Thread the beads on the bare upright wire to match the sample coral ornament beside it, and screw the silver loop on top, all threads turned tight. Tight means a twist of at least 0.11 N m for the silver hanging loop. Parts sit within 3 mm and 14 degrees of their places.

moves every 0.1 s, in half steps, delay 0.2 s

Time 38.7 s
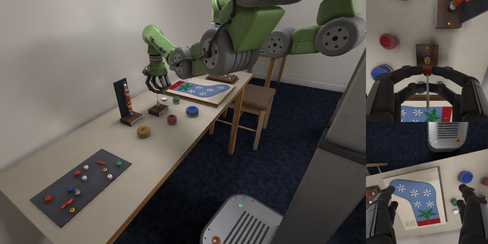C533 R543570489500600500433500426126t518426647i518574647m482574647r482426647e589535433 L470596465500600500416500554012t518514631i518486631m482494630r482507630e507540398

Lt500502500i500498500m500498500r500502500
Lt500505500i500494500m500493500r500507500
Lt500505500i500494500m500489501r500511501
Lt500503500i500497500m500490501
hold
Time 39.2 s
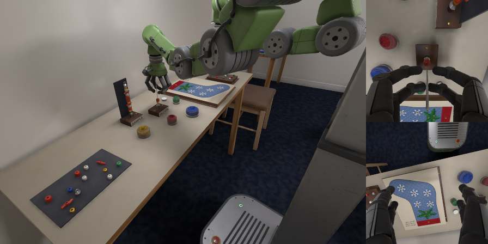C533 R543570489500600500433500426126t518426647i518574647m482574647r482426647e589535433 L470596466500600500416500554021t518519631i518482631m482489630r482512630e507540398

Lt500499500m500497500r500503500
hold
hold
hold
L501480498
L503458497
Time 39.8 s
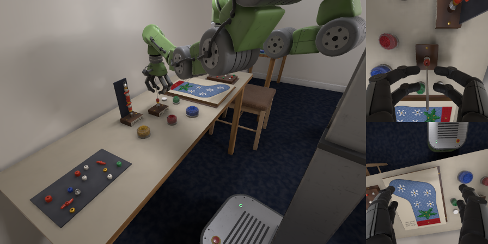C533 R543570489500600500433500426126t518426647i518574647m482574647r482426647e589535433 L470596466500600500416500554024t518520631i518480631m482480631r482520631e507540398

L500432497
L499418492
L495416472500492500500
L491432443498484499500
L485458413498480499500
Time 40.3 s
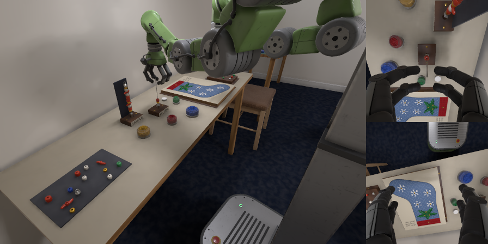C533 R543570489500600500433500426126t518426647i518574647m482574647r482426647e589535433 L469579464499600501415499553024t518520631i518480631m482480631r482520631e507535397

L479482392498480499500
L474500383498482499500
L468508383498482499500
L461516388498480499500
L455524393497480500500
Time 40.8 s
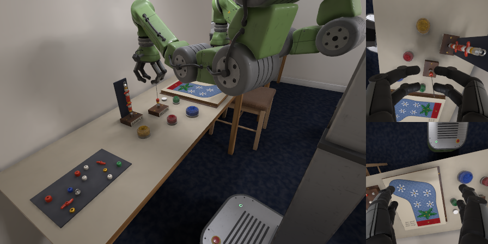C533 R543570488500600500433500426126t518426647i518574647m482574647r482426647e589535433 L463574438500600502407499538024t518520631i518480631m482480631r482520631e508538380

L448532398497480500500
L441538402497480500500
L436542409498480499500
L435546413498480499500
L434546417499480502500
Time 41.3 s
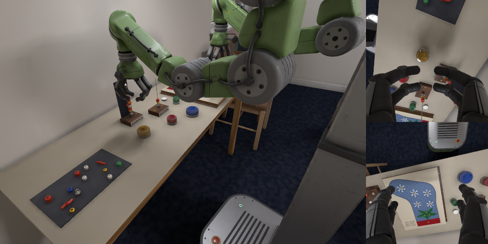C533 R543570488500600500433500426126t518426647i518574647m482574647r482426647e589535433 L449583413500600501402500521024t518520631i518480631m482480631r482520631e507545367

L434546417499482502500
L434546417499482502500
L434546417499480502500
L435546419499480502500
L435546419499480502500
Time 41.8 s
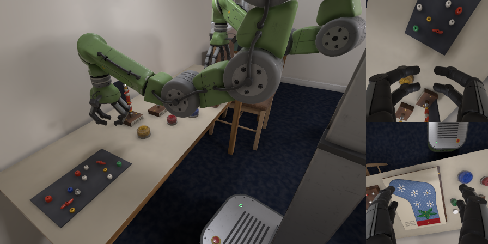C533 R543570488500600500433500426126t518426647i518574647m482574647r482426647e589535433 L433594393500600500400500505024t518520631i518480631m482480631r482520631e502549361

L439544421500482503500
L443542428500482503500
L456542444500480503500
L470542461499480502500
L486532480
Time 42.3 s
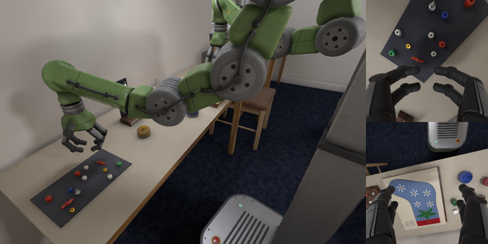C533 R542570488500600500433500426126t518426647i518574647m482574647r482426647e589535433 L416607373500600501401501486024t518520631i518480631m482480631r482520631e491551354

L497520495
L503510500
hold
hold
hold
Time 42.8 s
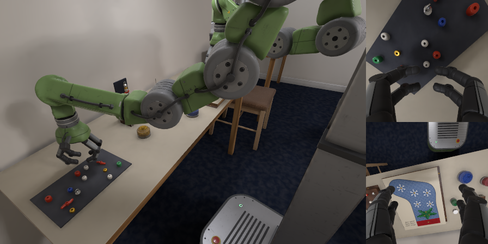C533 R543570488500600500433500426126t518426647i518574647m482574647r482426647e589535433 L414613370500600500402500481024t518520631i518480631m482480631r482520631e490552354

hold
hold
L502498501
L503498503
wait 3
L503508500
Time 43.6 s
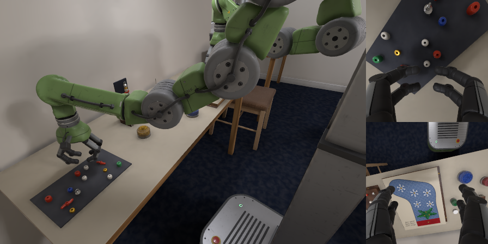C533 R543570488500600500433500426126t518426647i518574647m482574647r482426647e589535433 L414613370500600500402500481024t518520631i518480631m482480631r482520631e490552354

L503520500
L503532500
L502536501
L502528501
L503514500
L504506498
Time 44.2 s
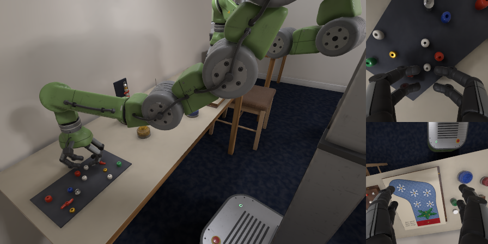C533 R543570488500600500433500426126t518426647i518574647m482574647r482426647e589535433 L414620371500600500402500481024t518520631i518480631m482480631r482520631e490553354

L503500500
hold
Lt500497500i500503500m500503500r500497500
Lt500494500i500505500m500505500r500495500
Li500505500r500495500
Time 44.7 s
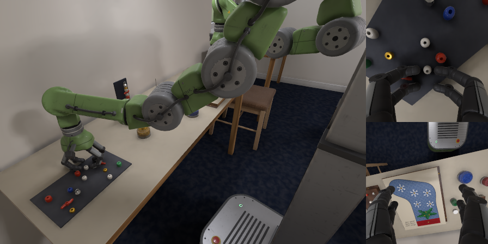C533 R543570488500600500433500426126t518426647i518574647m482574647r482426647e589535433 L414621371500600500402500481023t518519631i518480631m482481631r482520631e490554354

Li500505500m500505500r500495500
Lt500498500i500505500m500505500r500495500
Lt500498500i500505500m500505500r500495500
Lt500502500i500500499m500505500r500495500
Li500499500m500505500r500495500
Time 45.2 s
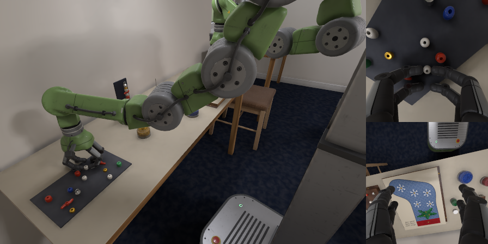C533 R543570488500600500433500426126t518426647i518574647m482574647r482426647e589535433 L414621371500600500402500481011t518514631i518487631m482488631r482512631e490554354

Lm500505500r500495500
Lm500505500r500495500
Lt500496499i500504498m500502498r500498498
Lt500494497i500508496m500505496r500495496
Lt500494498m500506496r500494496
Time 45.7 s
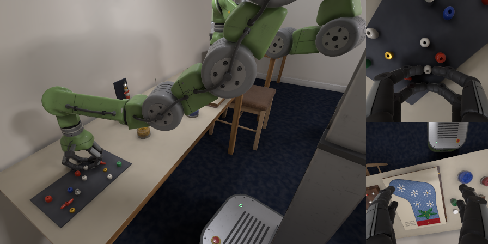C533 R543570488500600500433500426126t518426647i518574647m482574647r482426647e589535433 L414621371500600500402500481013t518515631i518486631m482493631r482507631e490554354

hold
hold
hold
L503480500
L504458501
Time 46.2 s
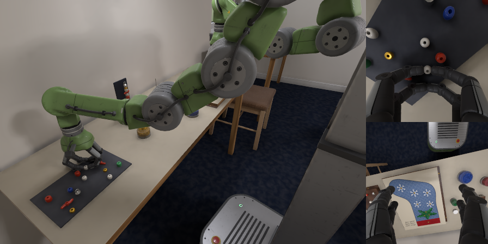C533 R543570488500600500433500426126t518426647i518574647m482574647r482426647e589535433 L414621371500600500402500481009t518513631i518488630m482494630r482506630e490554354

L509436508500506500500
L521426521500514500500
L542434546500520500500
L561450570501520498500
L572462585500520497500
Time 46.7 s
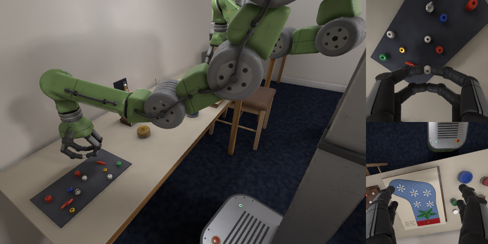C533 R542570488500600500433500426126t518426647i518574647m482574647r482426647e589535433 L418607375499600500401499489009t518513631i518488630m482494630r482506630e493552355

L575466588498520499500
L575468588500520500500
L575470588501520498500
L575470588501520498500
L575468588500520497500
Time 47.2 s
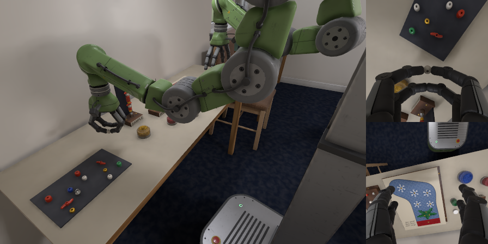C533 R543570488500600500433500426126t518426647i518574647m482574647r482426647e589535433 L437598397499600500400499507009t518513631i518488630m482494630r482506630e503553362

L573468586500520497500
L571466587501520498500
L566466588501518498500
L562464590501518498500
L554460594500520500500
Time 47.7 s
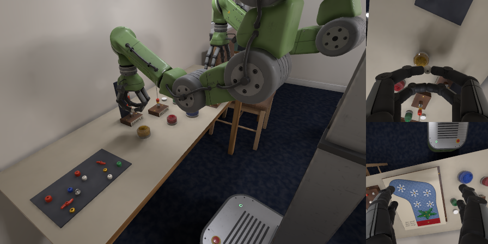C533 R543570488500600500433500426126t518426647i518574647m482574647r482426647e589535433 L455589420500600500403500524009t518513631i518488630m482494630r482506630e509549370

L546456597500520500500
L538454601501520498500
Re499502502 L530454600501518498500e490446567
L523456596503518500500
L520462593503520500500
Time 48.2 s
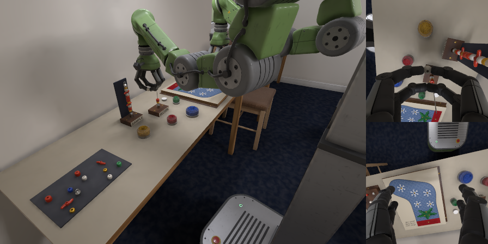C533 R543570488500600500433500426126t518426647i518574647m482574647r482426647e589535433 L466580444500600499408500539009t518513631i518488630m482494630r482506630e508542382

L516478580503520500500
L512492563502518501500
L508506536t500495497i500506498
L504508517503504500500
L502506504
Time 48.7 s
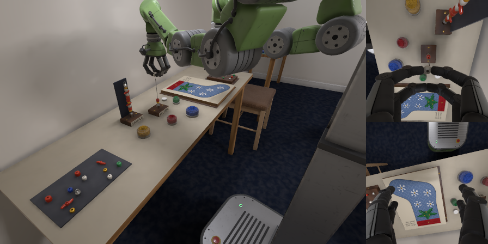C533 R543570489500600500433500426126t518426647i518574647m482574647r482426647e589535433 L470574466500600499416500554009t518513630i518488630m482494630r482506630e506530400

hold
hold
hold
L500500497
hold
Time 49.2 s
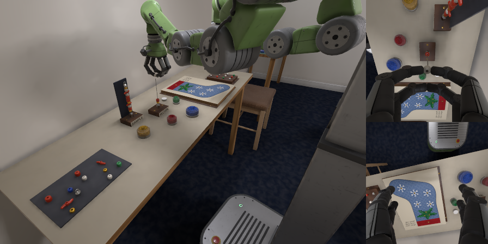C533 R543570488500600500433500426126t518426647i518574647m482574647r482426647e589535433 L471575466500600500416500555009t518513630i518487631m482494630r482506630e506530400

L500500497
L498504496
L497506495
L500508494
L501508496
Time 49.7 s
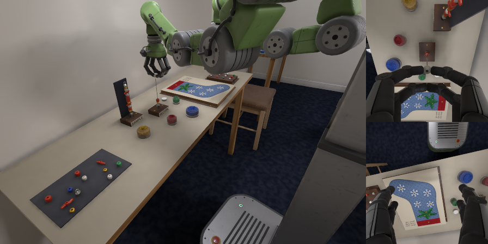C533 R543570489500600500433500426126t518426647i518574647m482574647r482426647e589535433 L470576466500600500416500554009t518513630i518487631m482494630r482506630e506531400

L501508498
L500506497
hold
hold
hold
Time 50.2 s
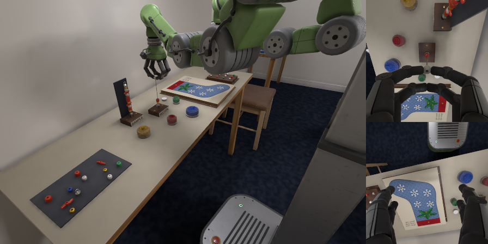C533 R543570489500600500433500426126t518426647i518574647m482574647r482426647e589535433 L470579466500600500416500555009t518513630i518487631m482494630r482506630e506532399

hold
hold
hold
L501498496
hold
hold
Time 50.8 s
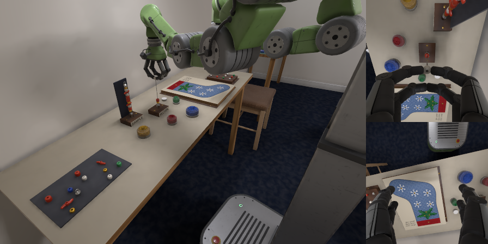C533 R543570489500600500433500426126t518426647i518574647m482574647r482426647e589535433 L470578466500600500416500554009t518513630i518487631m482494630r482506630e506532399

Lt500497498i500507496
hold
L500506497
L500518497
L500534497
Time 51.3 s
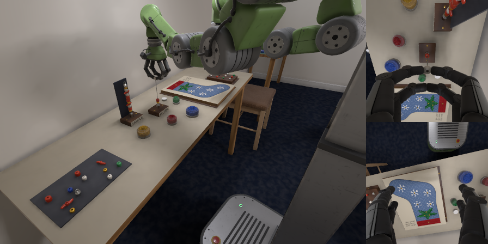C533 R543570489500600500433500426126t518426647i518574647m482574647r482426647e589535433 L470579466500600500416500554009t518513630i518488630m482494630r482506630e506532399

L500552497
L500560497
L501558496
L500544497
L500528497
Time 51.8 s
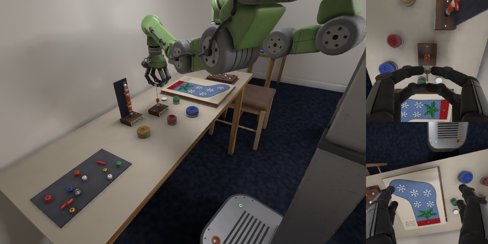C533 R543570489500600500433500426126t518426647i518574647m482574647r482426647e589535433 L470589466500600500416500554009t518513630i518488630m482494630r482506630e506536399

L500514497t500498500i500503499m500503499r500497499
Lt500501500i500501500m500501500r500499500
Li500499500m500499500r500501500
Lt500502499i500498499m500498499r500502499
Li500498499m500498499r500502499
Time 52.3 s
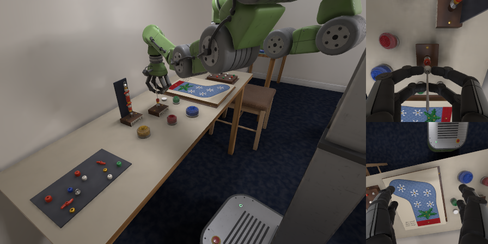C533 R543570489500600500433500426126t518426647i518574647m482574647r482426647e589535433 L470596466500600500416500554010t518514630i518487630m482494630r482506630e507539398

Lt500503500i500497500m500497500r500503500
Lt500505501i500494501m500490501r500510501
Lt500503501i500496501
Li500498500
Lt500499500
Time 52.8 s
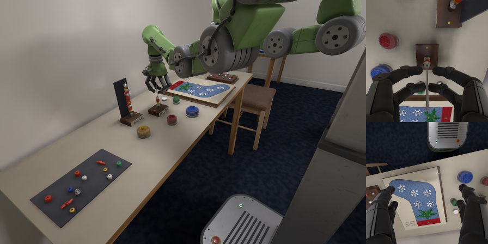C533 R543570489500600500433500426126t518426647i518574647m482574647r482426647e589535433 L470596466500600500416500554018t518518630i518483630m482489630r482511630e507539398

Lm500498500
Lr500501500
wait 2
L500482497
L500466497
L500446497
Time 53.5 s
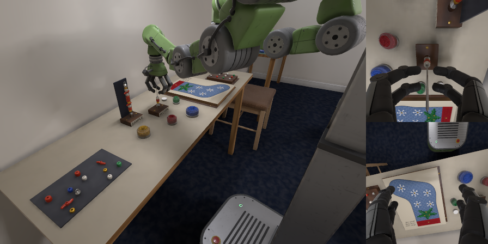C533 R543570489500600500433500426126t518426647i518574647m482574647r482426647e589535433 L470596466500600500416500554021t518518631i518482630m482481631r482518631e507539398

L501432496500498500500
L499420489500484500500
L495420478500470500500
L485444450500462500500
L477474422498460499500
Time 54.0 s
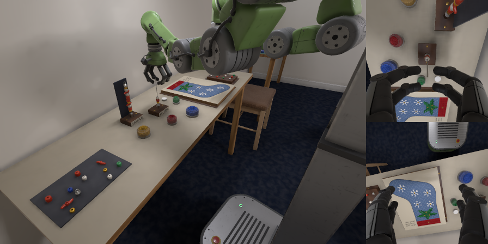C533 R543570489500600500433500426126t518426647i518574647m482574647r482426647e589535433 L470582465500600501414500551021t518518631i518481630m482481631r482518631e506535398

L471494407498460499500
L470498406498460499500
L467504406497460500500
L466510408497460500500
L463516411498460499500
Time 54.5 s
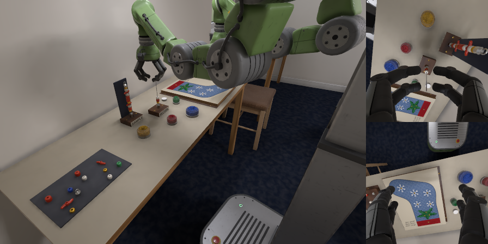C533 R543570488500600500433500426126t518426647i518574647m482574647r482426647e589535433 L463574445500600501401499515021t518518631i518481630m482481631r482519631e506538384

L462522412498460499500
L459526415498460499500
L458530420498460499500
L457534424497460500500
L457538424499460502500
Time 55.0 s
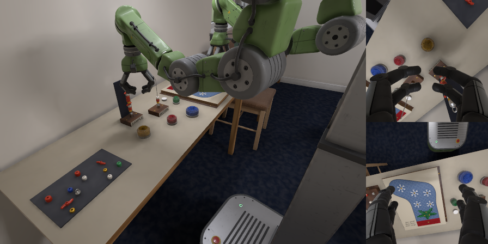C533 R543570488500600500433500426126t518426647i518574647m482574647r482426647e589535433 L454579425500600501401500483021t518518631i518481630m482481631r482519631e506543374

L456540425499462502500
L457540427500462500500
L456540428500462500500
L455540427500460500500
L455540427499460502500
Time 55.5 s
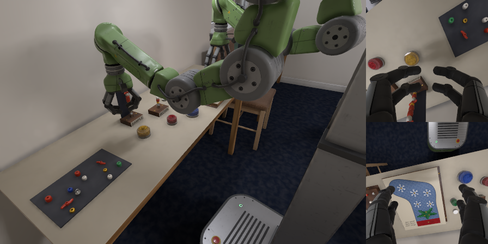C533 R543570488500600500433500426126t518426647i518574647m482574647r482426647e589535433 L442589406500600500414500450021t518518631i518481630m482481631r482519631e504551365

L456540428499462502500
L456540428499462502500
L456538428499460502500
L458538432499460502500
L463540439500462500500
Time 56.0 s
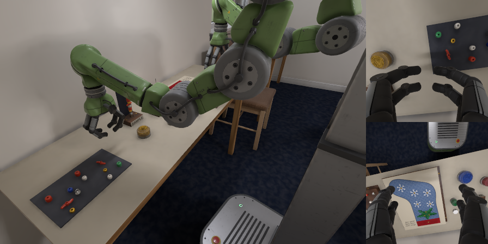C533 R543570488500600500433500426126t518426647i518574647m482574647r482426647e589535433 L429601385500600500439500420021t518518631i518481630m482481631r482519631e498556357

L472540453502462501500
L483538470500464503500
L495528485499476502500
L500516494
L501506498
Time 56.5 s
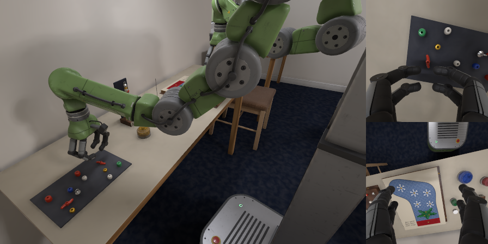C533 R542570488500600500433500426126t518426647i518574647m482574647r482426647e589535433 L421610373500600501467501406021t518518631i518481630m482481631r482519631e496557354

L503502500
hold
hold
hold
hold
hold
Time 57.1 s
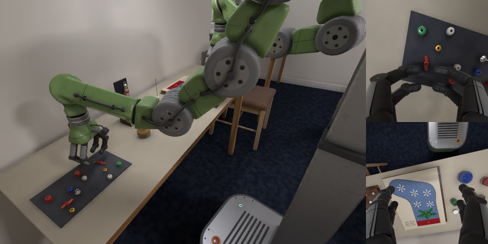C533 R543570488500600500433500426126t518426647i518574647m482574647r482426647e589535433 L421613373500600500471500404021t518518631i518481630m482481631r482519631e496558354

L502498501
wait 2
L503498500
hold
L503504500
L503512500
L504524501
L504534501
L503534500
L501522498
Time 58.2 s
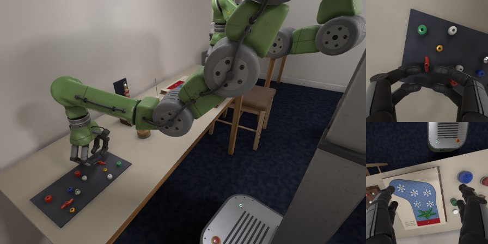C533 R543570488500600500433500426126t518426647i518574647m482574647r482426647e589535433 L421617373500600500471500404021t518518631i518481630m482481631r482519631e496559354

L501510498
hold
hold
Lt500497500i500502500m500503500r500497500
Lt500495500i500504500m500505500r500495500
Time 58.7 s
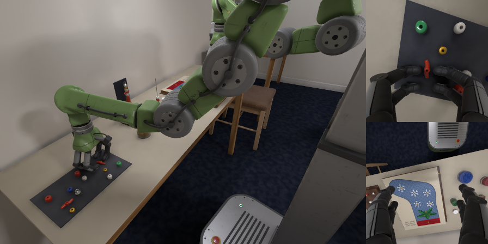C533 R543570488500600500433500426126t518426647i518574647m482574647r482426647e589535433 L421621373500600500471500404021t518518630i518481630m482481630r482518631e496559354

L503498500
Lt500497500i500504500m500505500r500495500
Lt500497500i500504500m500505500r500495500
Lt500497500i500504500m500505500r500495500
Lt500497500i500504500m500505500r500495500
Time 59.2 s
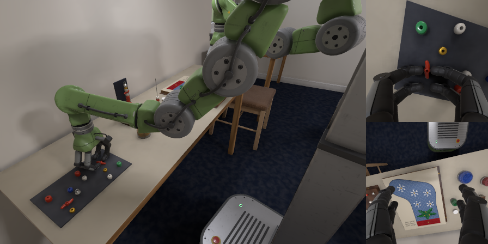C533 R543570488500600500433500426126t518426647i518574647m482574647r482426647e589535433 L421621373500600500471500404011t518513630i518486630m482487630r482513630e496559354

Lt500502500i500499500m500505500r500495500
Lt500502500i500499500m500505500r500495500
Lt500498499i500503499m500502499r500498499
Lt500494497i500508496m500505496r500495496
Lt500491496i500512494m500510493r500490493
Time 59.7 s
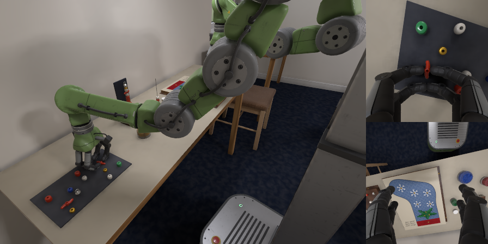C533 R543570488500600500433500426126t518426647i518574647m482574647r482426647e589535433 L421621373500600500471500404010t518513631i518487631m482493631r482507631e496559354

Li500512494
hold
Lt500493496
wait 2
L503482500
L503460500500502500500
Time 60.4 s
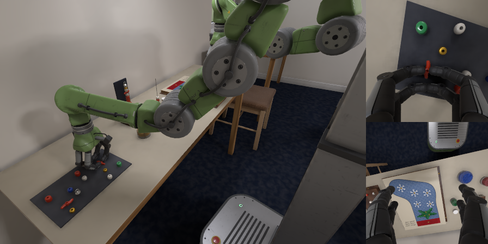C533 R543570488500600500433500426126t518426647i518574647m482574647r482426647e589535433 L421621373500600500471500404005t518510630i518489630m482494629r482506629e496559354

L506438508502514501500
L517428520500528500500
L536434544500534500500
L552448568500536500500
L563460583498536499500
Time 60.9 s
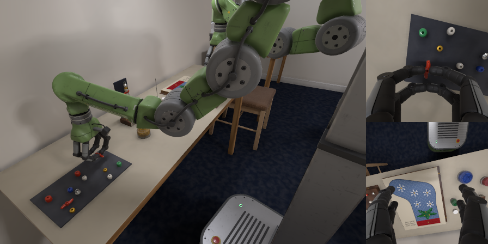C533 R543570488500600500433500426126t518426647i518574647m482574647r482426647e589535433 L424608376499600500459500409005t518510630i518489630m482494629r482506629e498558355

L565466587498536499500
L566468586500536500500
L566468586501536498500
L566466586501534498500
L565468584501534498500
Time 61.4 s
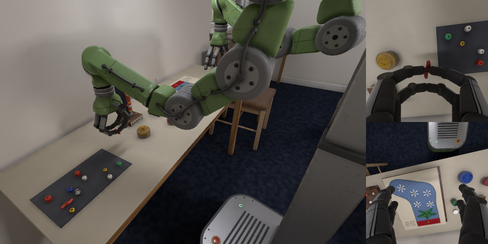C533 R543570488500600500433500426126t518426647i518574647m482574647r482426647e589535433 L438599395499600500434499425005t518510630i518489630m482494629r482506629e504557361

L563468586501536498500
L562466587501536498500
L558464589500536500500
L552462590500534500500
L545458591501534498500
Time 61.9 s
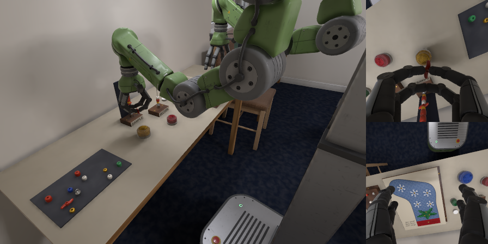C533 R543570488500600500433500426126t518426647i518574647m482574647r482426647e589535433 L456590420499600500412500452005t518510630i518489630m482494629r482506629e509552371

L538458593501536498500
L527454597501536498500
L520454596500534500500
L514456594502534501500
L511464588503536500500
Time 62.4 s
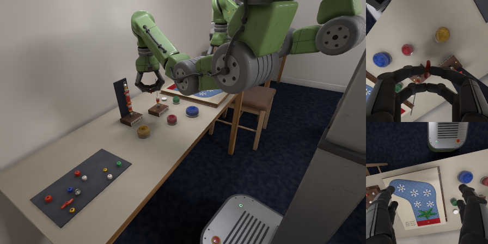C533 R543570488500600500433500426126t518426647i518574647m482574647r482426647e589535433 L465580445500600499402500482005t518510630i518489630m482494629r482506629e507541387

L510478577503536500500
L509492560503532500500
L506504536502520501500
L501508517502508501500
L499508502
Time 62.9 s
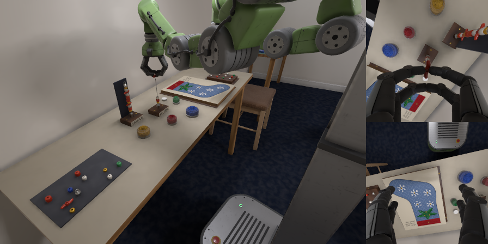C533 R543570489500600500433500426126t518426647i518574647m482574647r482426647e589535433 L468574464500600499400500510005t518510630i518489630m482494629r482506629e505533400

hold
hold
hold
L501498498
hold
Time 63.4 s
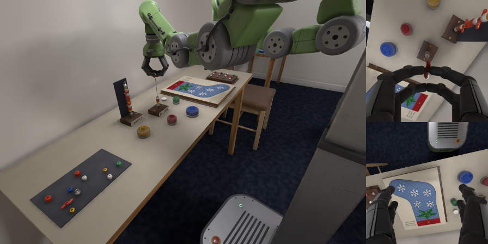C533 R543570488500600500433500426126t518426647i518574647m482574647r482426647e589535433 L468575467500600500401500513005t518510630i518489630m482494629r482506629e505532401

L500500497i500512492
L498504496
L498506496
L498506496
L500508497
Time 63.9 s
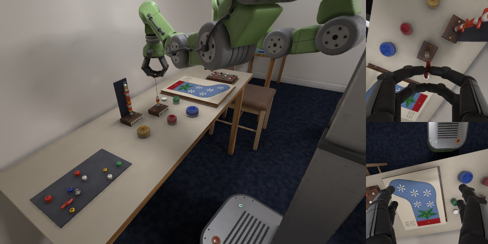C533 R543570489500600500433500426126t518426647i518574647m482574647r482426647e589535433 L468576467500600500401500513005t518510630i518489630m482494629r482506629e505533401

L501510496
L503506497
hold
hold
hold
